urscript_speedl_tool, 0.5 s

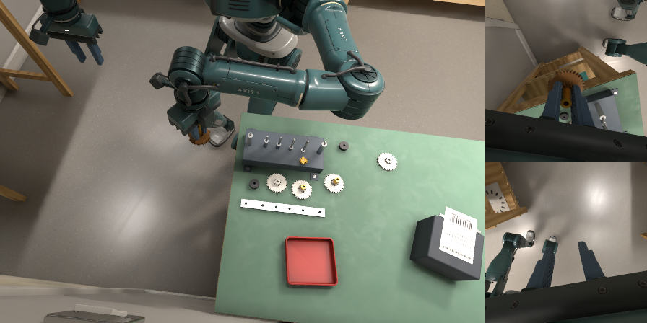R -373 574 555, -1 100 -1, -99 -1 14, 37. L -79 593 350, -1 100 0, 66 1 75, 15. Base. Camera 735, 4 91 42, 100 -5 0

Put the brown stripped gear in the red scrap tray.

speedl(in_tool([0.000, 0.000, 0.000, 0.00, 0.00, 0.00]), a=5) # right
rq_move(169) # right
speedl(in_tool([-0.122, -0.009, 0.027, 0.00, 0.00, -0.18]), a=5) # left
rq_move(232) # left
set_base([0.000, 0.000, 0.000])
